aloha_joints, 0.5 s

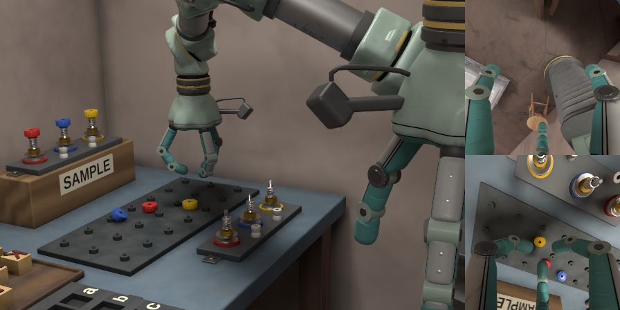R joints 131 35 99 97 38 67 23, 167 -674 81, 0 0 -100, 94 35 0, 33, tips 0 -25 132, 21 12 132, -21 12 133. L joints 116 25 -86 98 -108 126 -58, 444 86 258, 0 0 -100, 0 -100 0, 142, tips 0 82 147, 71 -41 147, -71 -41 147. Torso joints 252. Base. Camera 826 362 468, -56 -78 -28, -81 59 -2
[2.030, 0.437, -1.509, 1.702, -1.890, 2.192, -1.018, 1.00, 0.000, 0.082, 0.147, 0.071, -0.041, 0.147, -0.071, -0.041, 0.147, 2.278, 0.608, 1.728, 1.698, 0.659, 1.164, 0.394, 0.23, 0.000, -0.025, 0.132, 0.021, 0.012, 0.132, -0.021, 0.012, 0.133, 0.252, 0.000, 0.000, 0.000]

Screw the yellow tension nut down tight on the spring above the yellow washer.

[2.031, 0.437, -1.509, 1.702, -1.890, 2.192, -1.019, 1.00, 0.000, 0.082, 0.147, 0.071, -0.041, 0.147, -0.071, -0.041, 0.147, 2.243, 0.653, 1.786, 1.636, 0.681, 1.130, 0.367, 0.23, 0.000, -0.025, 0.132, 0.021, 0.012, 0.132, -0.022, 0.012, 0.132, 0.252, 0.000, 0.000, 0.000]
